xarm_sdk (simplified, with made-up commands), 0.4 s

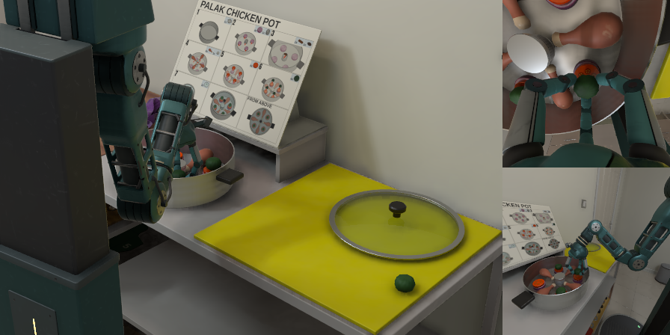R 436 134 65, 0 0 -100, -76 -65 0, 35, tips 0 -26 152, 22 13 152, -22 13 152. Base. Camera -947 -932 978, 76 47 -46, 53 -85 1
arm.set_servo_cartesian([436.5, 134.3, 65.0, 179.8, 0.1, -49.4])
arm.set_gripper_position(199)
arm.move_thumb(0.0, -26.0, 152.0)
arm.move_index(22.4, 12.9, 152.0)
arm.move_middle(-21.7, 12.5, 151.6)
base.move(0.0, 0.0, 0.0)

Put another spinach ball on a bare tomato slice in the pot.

arm.set_servo_cartesian([435.2, 133.4, 47.4, 179.9, 0.1, -49.3])
arm.set_gripper_position(117)
arm.move_thumb(0.0, -25.0, 151.0)
arm.move_index(20.4, 11.9, 151.0)
arm.move_middle(-19.7, 11.5, 150.6)
